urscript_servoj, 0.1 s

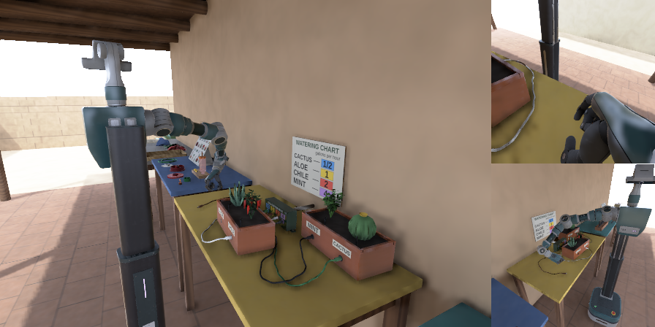R joints 52 72 -94 52 -52 93 64, 265 -519 102, -48 -3 -88, -6 100 0, 17, tips 17 25 106, 17 69 108, 7 43 74, -10 40 66, -21 39 59. Torso joints 892. Base. Camera -1113 142 626, 82 -52 -23, -54 -84 -1
servoj([0.9020, 1.2554, -1.6396, 0.9052, -0.9159, 1.6212, 1.1171])
rq_move(211)
set_thumb([0.017, 0.025, 0.106])
set_index([0.017, 0.069, 0.108])
set_middle([0.007, 0.043, 0.074])
set_ring([-0.010, 0.040, 0.066])
set_little([-0.021, 0.039, 0.059])
set_torso([0.892])
set_base([0.000, 0.000, 0.0000])

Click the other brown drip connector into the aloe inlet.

servoj([0.8552, 1.2463, -1.6119, 0.8522, -0.8028, 1.5765, 1.1795])
rq_move(210)
set_middle([0.007, 0.043, 0.075])
set_base([0.000, 0.000, -0.0003])
